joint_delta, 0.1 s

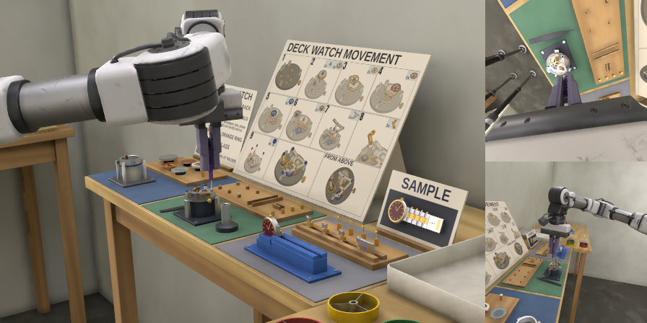R joints 34 97 -83 110 -81 94 -17, 670 171 942, -1 -1 -100, 100 8 -1, 8. Torso joints 610. Base. Camera 369 -1132 1281, 26 93 -25, 96 -28 -5

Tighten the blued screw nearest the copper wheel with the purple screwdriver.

R500494500503493502392493
